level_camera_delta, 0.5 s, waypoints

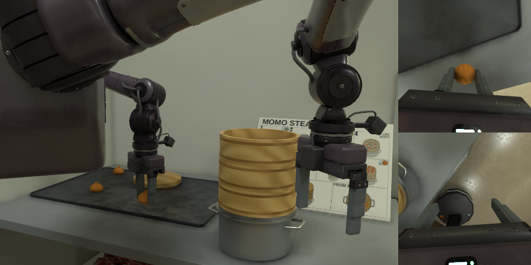R 212 218 574, 0 100 0, 38 0 -93, 110. L -141 323 953, 0 100 0, 68 -1 -74, 40. Base. Camera 400, 0 15 99, 100 -1 0

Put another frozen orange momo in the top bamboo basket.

R500500499500500500500 L584401444500486500490 B500500500
